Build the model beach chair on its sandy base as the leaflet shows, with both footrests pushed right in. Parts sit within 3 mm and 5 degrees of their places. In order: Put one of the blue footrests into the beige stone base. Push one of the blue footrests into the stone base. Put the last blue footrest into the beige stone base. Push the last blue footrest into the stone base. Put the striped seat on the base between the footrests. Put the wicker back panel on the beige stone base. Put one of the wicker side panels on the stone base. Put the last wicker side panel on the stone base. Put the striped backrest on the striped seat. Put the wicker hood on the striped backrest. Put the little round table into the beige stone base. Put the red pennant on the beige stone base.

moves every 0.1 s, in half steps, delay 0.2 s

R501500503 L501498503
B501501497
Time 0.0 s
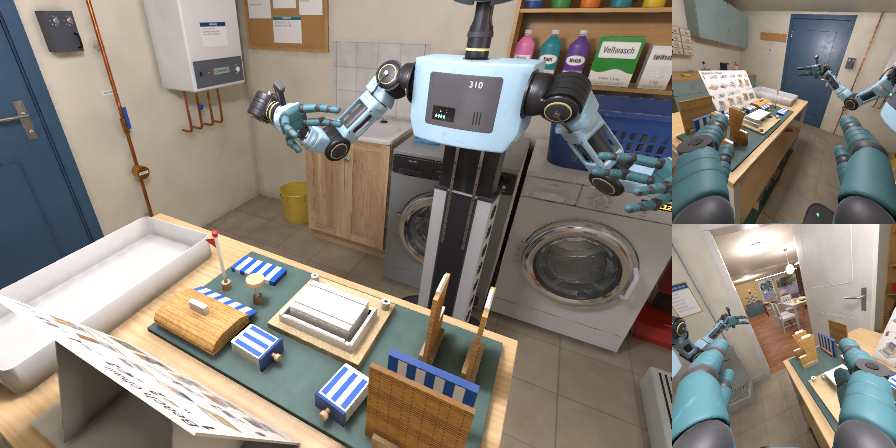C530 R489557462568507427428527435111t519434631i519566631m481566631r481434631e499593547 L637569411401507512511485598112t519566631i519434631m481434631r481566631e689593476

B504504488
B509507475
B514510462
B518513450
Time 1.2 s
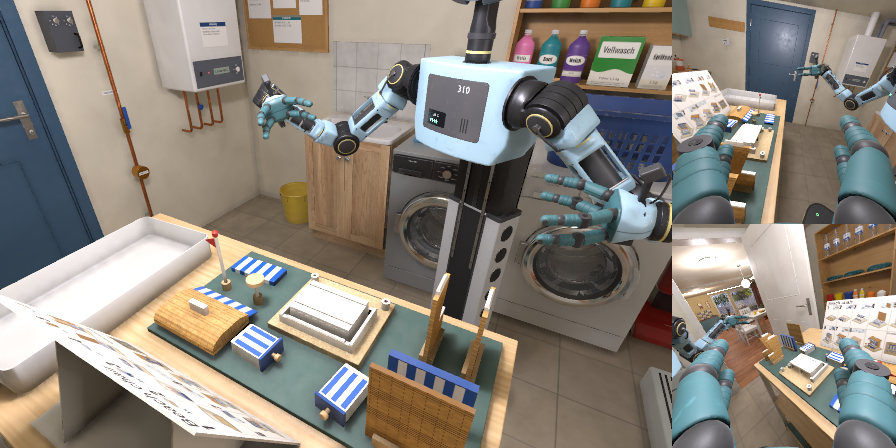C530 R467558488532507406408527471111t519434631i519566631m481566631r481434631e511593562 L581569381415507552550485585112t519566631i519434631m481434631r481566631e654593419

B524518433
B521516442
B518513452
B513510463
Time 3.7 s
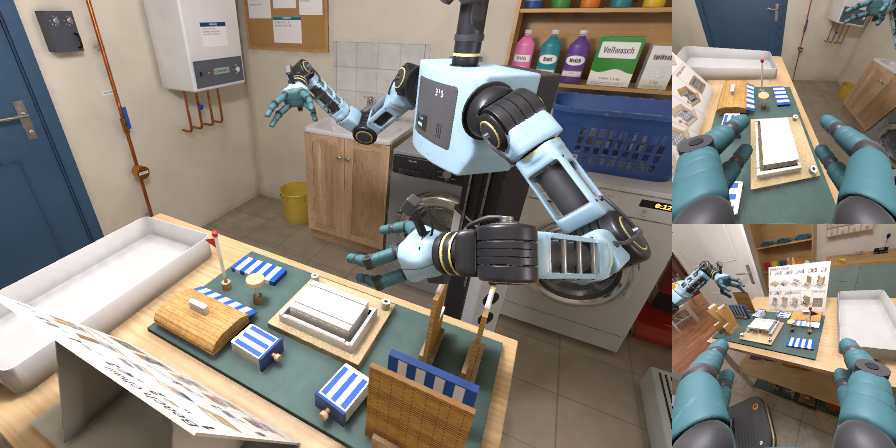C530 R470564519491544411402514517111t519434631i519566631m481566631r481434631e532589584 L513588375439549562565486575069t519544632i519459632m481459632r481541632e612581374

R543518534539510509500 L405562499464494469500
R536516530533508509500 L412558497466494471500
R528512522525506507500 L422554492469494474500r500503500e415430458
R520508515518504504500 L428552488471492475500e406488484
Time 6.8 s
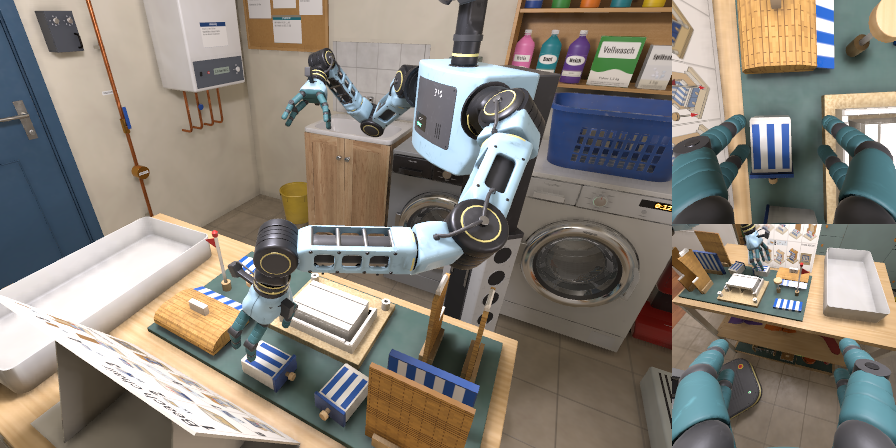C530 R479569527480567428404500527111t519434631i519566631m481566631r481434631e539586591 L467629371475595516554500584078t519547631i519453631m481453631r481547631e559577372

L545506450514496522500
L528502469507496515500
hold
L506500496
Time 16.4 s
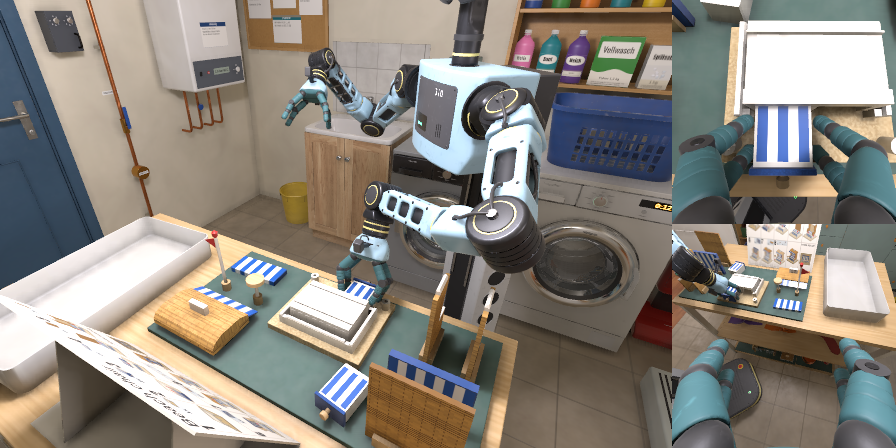C530 R479569527480567428404500527111t519434631i519566631m481566631r481434631e539585591 L514636409476588459414500551066t519541631i519459631m481459631r481540631e565572367

hold
L502496501
L504486506
L511476517
L530476548502500501500
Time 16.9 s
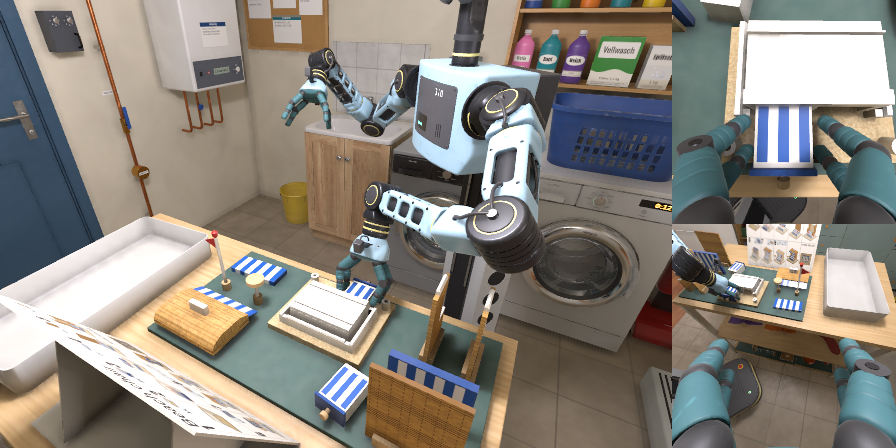C530 R479569527480567428404500527111t519434631i519566631m481566631r481434631e539585591 L514636409476588459414500551068t519542631i519458631m481458631r481542631e565572367

L547486578t500500501e456520529
L551506583e445522536
L544522568e445516536
L530522542
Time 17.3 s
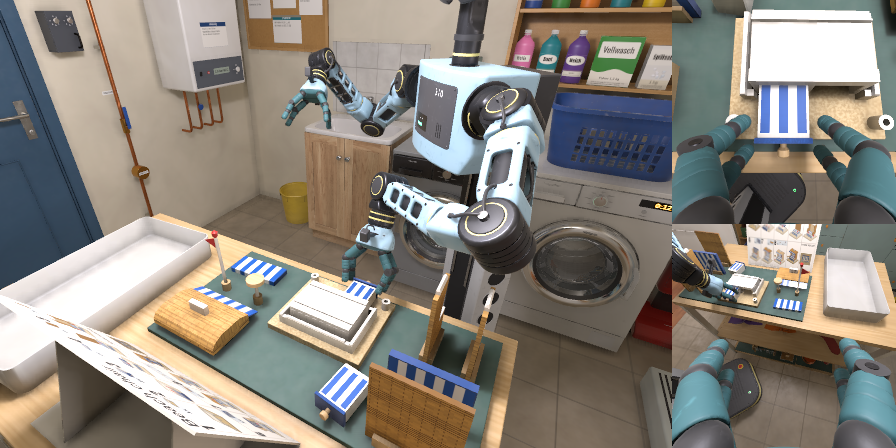C530 R479569527480567429404500527111t519434631i519566631m481566631r481434631e539585591 L519633418476588460414499551068t519542631i519458631m481458631r481542631e560574370

L516514520
hold
hold
hold
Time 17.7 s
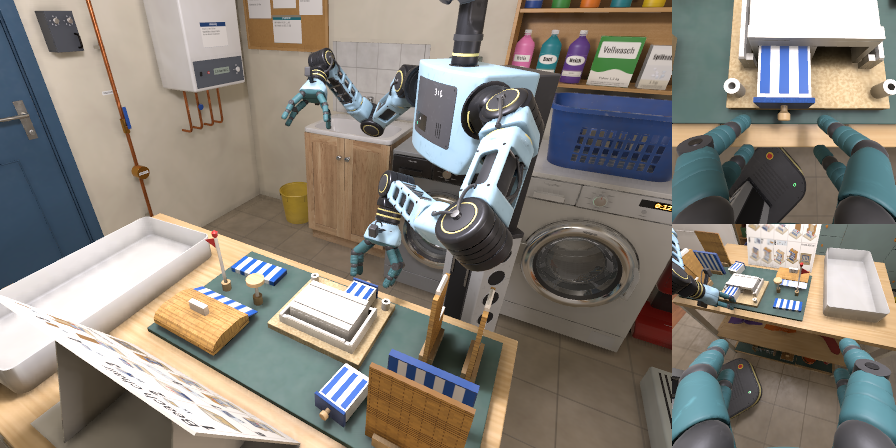C530 R479569527480567428404500527111t519434631i519566631m481566631r481434631e539585591 L523636424476588460414499551068t519542631i519458631m481458631r481542631e555576373

hold
Lt500489500i500512500m500512500r500488500
hold
Lt500489500i500512500m500512500r500488500
L503500499t500497499i500504499m500504499r500496499
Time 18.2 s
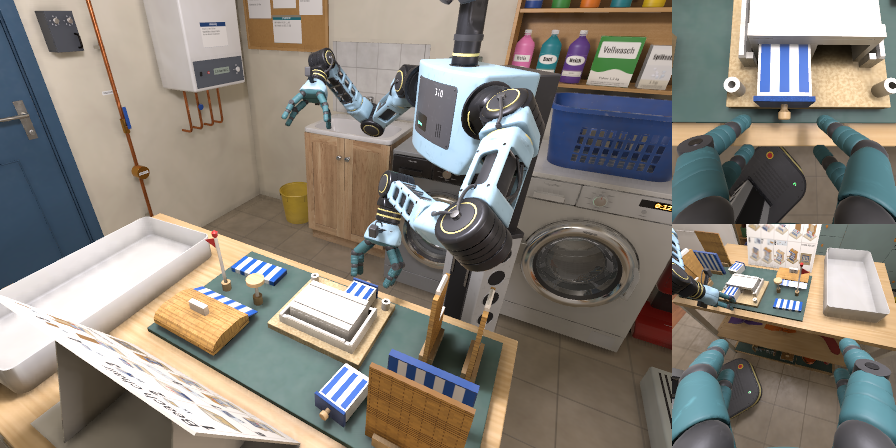C530 R479569527480567428404500527111t519434631i519566631m481566631r481434631e539586591 L523636424476588460414500551057t519537632i519463631m481463631r481537631e555576373

Lt500489498i500516497m500516497r500484497
Lt500496499i500506499m500505499r500495499
Lt500488497i500517496m500517496r500483496
Lt500501501i500496501m500497501r500503501
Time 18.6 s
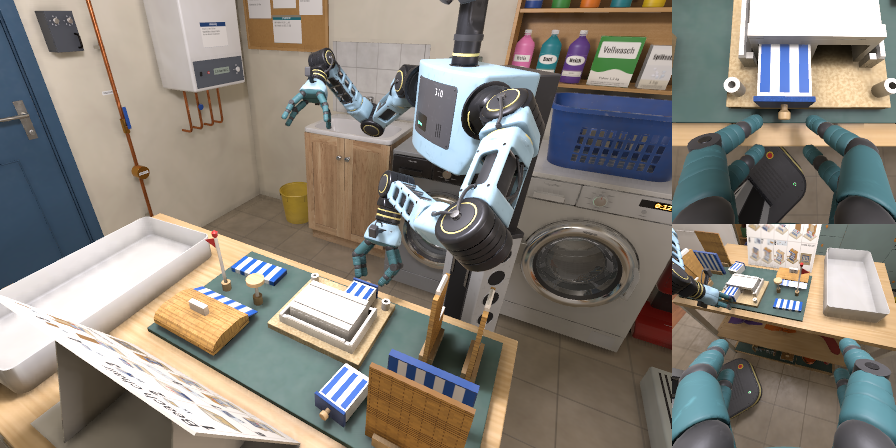C530 R479569527480567428404500527111t519434631i519566631m481566631r481434631e539586591 L523636424476588460414500551034t519526630i519476630m481476630r481524630e555576373

Lm500495502r500505502
Li500492502
L499500496
L494500485e499484491
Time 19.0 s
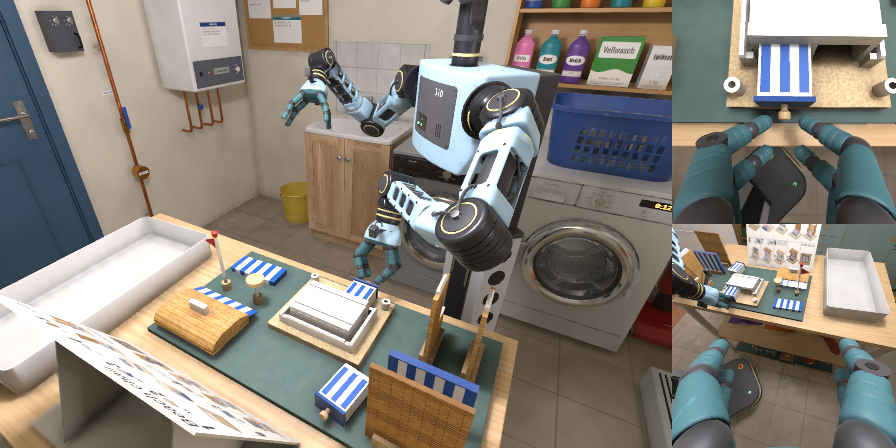C530 R479569527480567428404500527111t519434631i519566631m481566631r481434631e539586591 L523636424476588460414500551032t519525631i519476630m481477630r481523630e555576373

L486500472e501472484
L479500457e508462477
L472500446e517462474
L468500440
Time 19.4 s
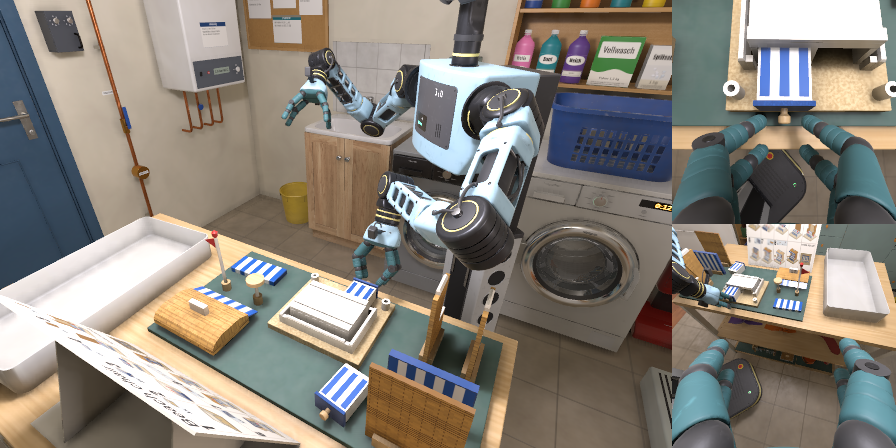C530 R479569527480567428404500527111t519434631i519566631m481566631r481434631e539586591 L521637421476588460414500551035t519526631i519474631m481474631r481526631e556572371

L469500443
L472498448
L477500456
L483500469
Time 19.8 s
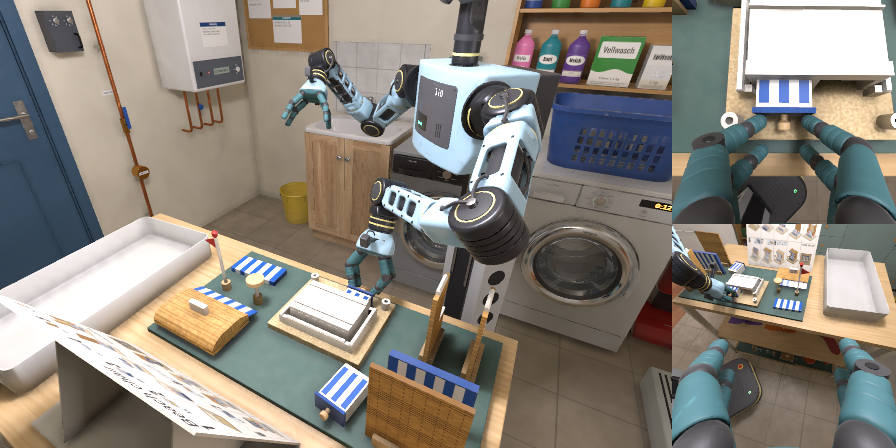C530 R479569527480567428404500527111t519434631i519566631m481566631r481434631e539585591 L516637412476589460414500551035t519526631i519474631m481474631r481526631e560567367

L491500482500500500500
hold
L498500493
hold
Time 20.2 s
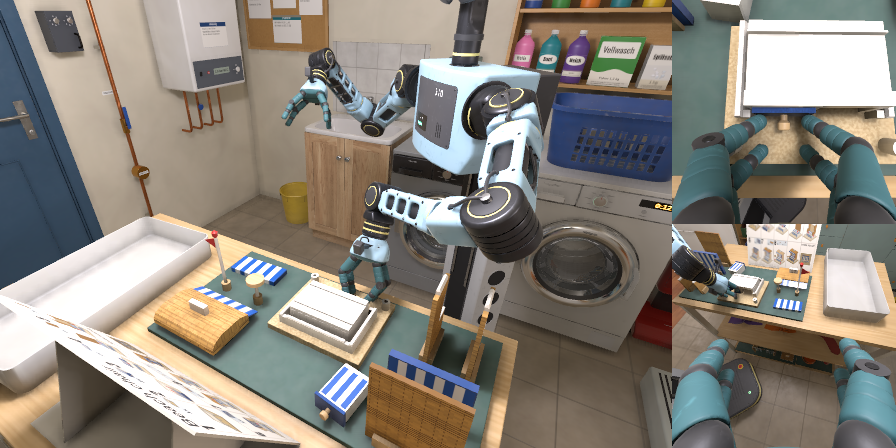C530 R479569527480567428404500527111t519434631i519566631m481566631r481434631e539585591 L514637408477589460414500551035t518526631i519475631m481474631r481526631e561566365

hold
L509492510t500513500i500486501m500488500r500512500
L519480526500500500500t500521499i500479500m500484500r500516500
L524446534t500519499i500477499
L521416526503500497500t500507499i500491499
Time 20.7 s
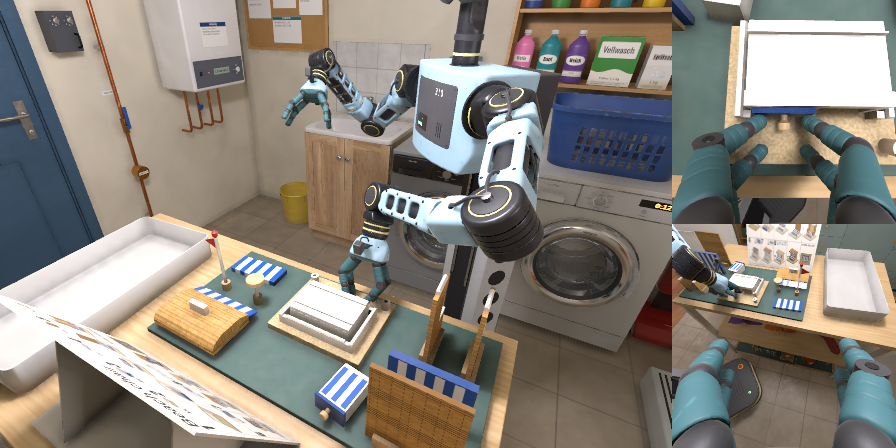C530 R479569527480567428404500527111t519434631i519566631m481566631r481434631e539585591 L514636409476589460414500550047t518532631i519469631m481469631r481531631e561566366

L507412481511502493500t500499501i500499500
L490432431519506488500t500497501i500503501r500502500
L477460388526508481500
L468480366528508480500t500499500i500502500
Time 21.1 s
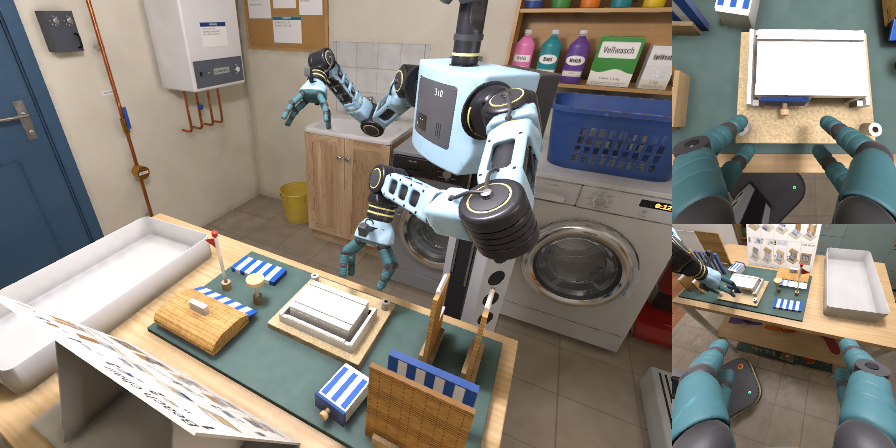C530 R479569527480567428404500527111t519434631i519566631m481566631r481434631e539585591 L516625411478590463414500551072t518544631i519455631m481459631r481541631e565560362

L465488357530508481500
L463492356532508481500
L465492357532508481500
L465494357530508481500
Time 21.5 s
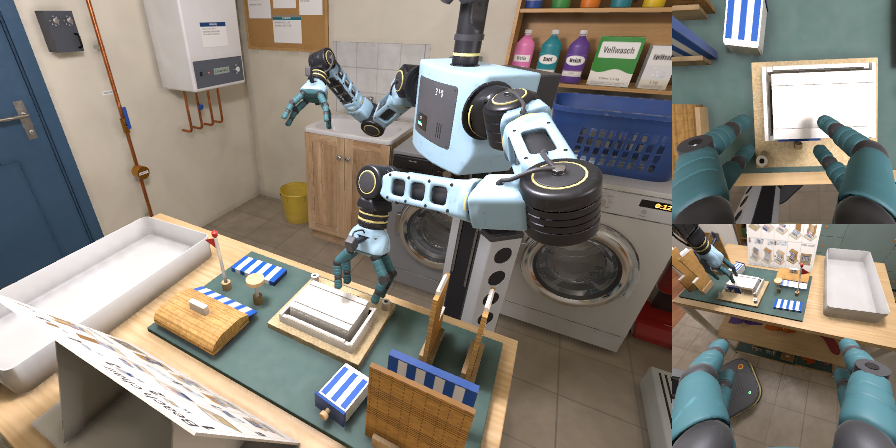C530 R479569527480567428404500527111t519434631i519566631m481566631r481434631e539586591 L512622390488597478416502555068t518542631i519458631m481459631r481542631e580552358

L465494357530508481500
L464496359530510481500
L466504359530510481500
L469514369527508482500e421516515
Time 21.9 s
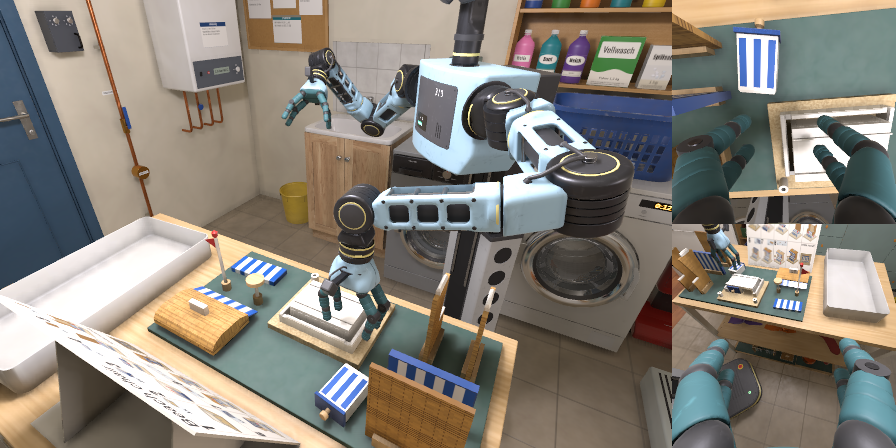C530 R479569527480567428404500527111t519434631i519566631m481566631r481434631e539585591 L506621368499600496419501559068t518542631i519458631m481459631r481542631e580550358

L480532404520506486500
L490544444511504491500
L500538477
L502524494
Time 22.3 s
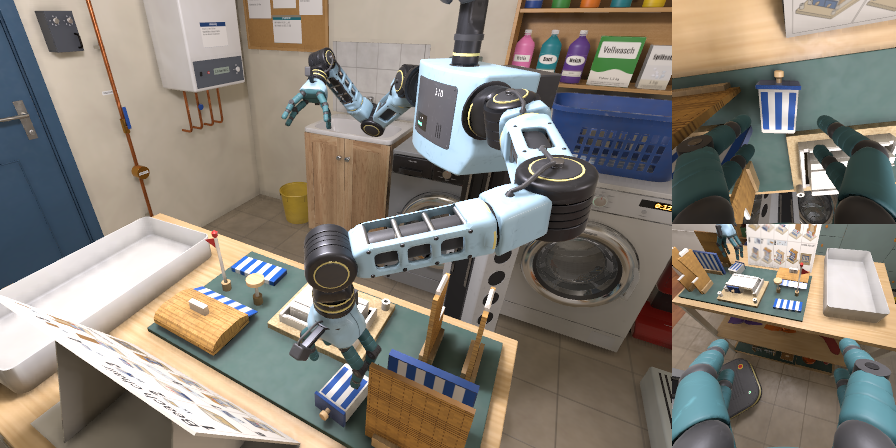C530 R479569527480567429404500527111t519434631i519566631m481566631r481434631e539585591 L501624349509599512422499562068t518542631i519458631m481459631r481542631e568553360

L504510501
hold
hold
hold
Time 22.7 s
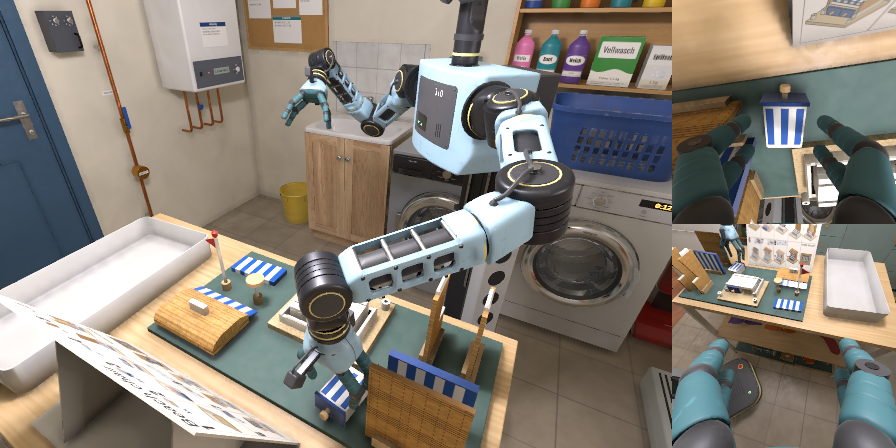C530 R479569527480567429404500527111t519434631i519566631m481566631r481434631e539585591 L501628347510599513422500563068t518542631i519458631m481459631r481542631e567554360

L503514503
L504528506
L506546508
L507552509499500502500
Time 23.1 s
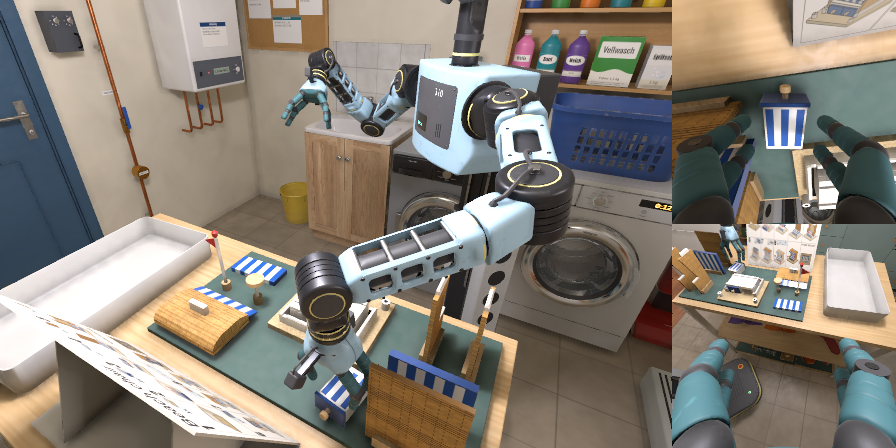C530 R479569527480567429404500527111t519434631i519566631m481566631r481434631e539585591 L501630347510599512422500563068t518542631i519458631m481459631r481542631e567555361

L507548509
L506538508
hold
L503510503
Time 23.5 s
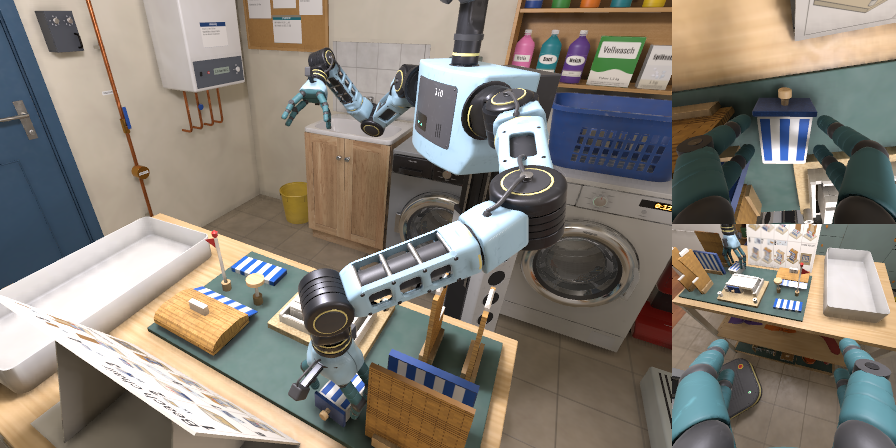C530 R479569527480567429404500527111t519434631i519566631m481566631r481434631e539585591 L502638348510599512422500563068t518542631i519458631m481459631r481542631e566558361

hold
hold
hold
Lt500495500i500506500m500506500r500495500
Lt500498500i500503500m500503500r500497500
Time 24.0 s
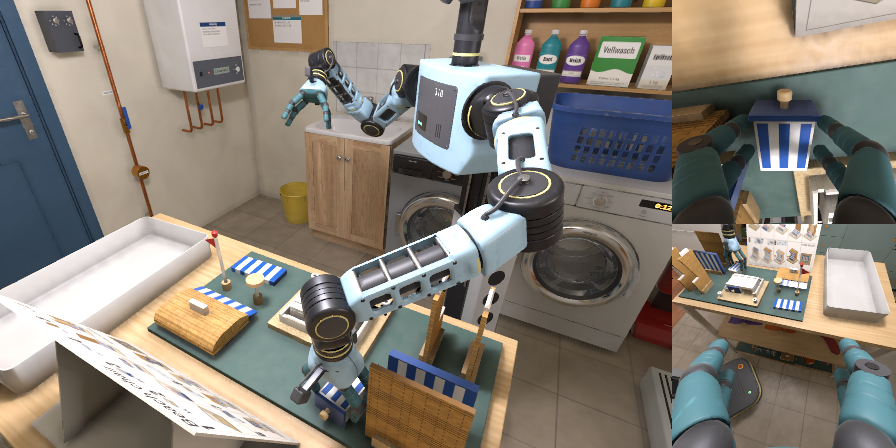C530 R479569527480567429404500527111t519434631i519566631m481566631r481434631e539585591 L502639348509599512422500563068t518542631i519458631m481459631r481542631e566558361

Lt500490499i500516498m500516498r500484498
Lt500495500i500505500m500505500r500495500
Lt500495500i500505500m500501500r500499500
Lt500493500i500511499m500512499r500488499
